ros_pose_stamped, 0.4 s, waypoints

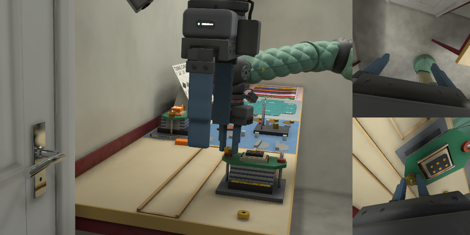R 691 -236 108, 0 0 -100, -94 33 0, 26. L 606 470 320, 0 0 -100, 0 -100 0, 110. Base. Camera 513 951 422, 26 -95 -19, -96 -28 4
right_pose: {position: {x: 0.6905, y: -0.2360, z: 0.1082}, orientation: {x: 0.578, y: -0.816, z: 0.000, w: 0.000}}
right_gripper: {position: 0.0265}
left_pose: {position: {x: 0.6056, y: 0.4699, z: 0.3200}, orientation: {x: 1.000, y: 0.000, z: -0.001, w: 0.001}}
left_gripper: {position: 0.1100}
base: {forward: 0.0000, left: 0.0000, turn_left: 0.000}

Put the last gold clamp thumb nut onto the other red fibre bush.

right_pose: {position: {x: 0.6908, y: -0.2363, z: 0.1124}, orientation: {x: 0.578, y: -0.816, z: 0.000, w: 0.001}}
right_gripper: {position: 0.0375}
left_pose: {position: {x: 0.6054, y: 0.4699, z: 0.3201}, orientation: {x: 1.000, y: 0.000, z: -0.001, w: 0.000}}
